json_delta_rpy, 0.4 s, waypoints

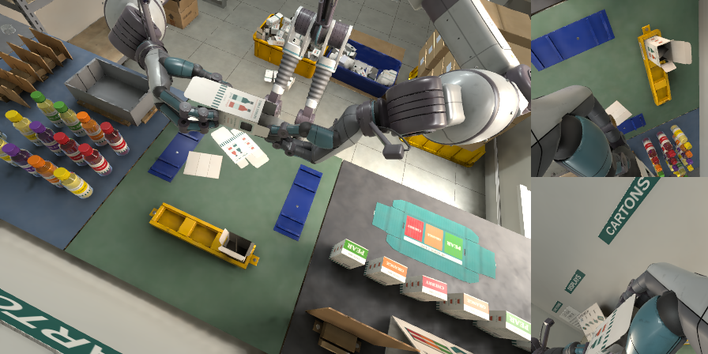R 763 -36 335, -18 98 -9, 98 17 -2, 60, tips 21 18 153, 30 98 155, 6 99 154. L 752 93 299, 21 -98 -6, 1 -6 100, 0, tips 22 -48 153, 30 -64 155, 6 -64 153. Base. Camera 1068 157 711, -46 -9 -88, -41 91 12

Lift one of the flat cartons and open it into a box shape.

{"right": {"position": {"x": -0.1, "y": -0.1, "z": 0.1}, "rotation": {"roll": 0.0, "pitch": 0.0, "yaw": 0.1}, "grip": 0.38, "thumb": {"thumb_x": -0.1, "thumb_y": 7.8, "thumb_z": -0.7}, "index": {"index_x": -0.3, "index_y": -4.0, "index_z": 0.1}, "middle": {"middle_x": 0.0, "middle_y": -1.9, "middle_z": 0.1}}, "left": {"position": {"x": -3.9, "y": -0.8, "z": -0.7}, "rotation": {"roll": -3.2, "pitch": -0.3, "yaw": -0.5}, "thumb": {"thumb_x": 0.0, "thumb_y": 1.1, "thumb_z": 0.0}, "index": {"index_x": 0.1, "index_y": -1.0, "index_z": 0.0}, "middle": {"middle_x": -0.1, "middle_y": -1.0, "middle_z": 0.0}}}
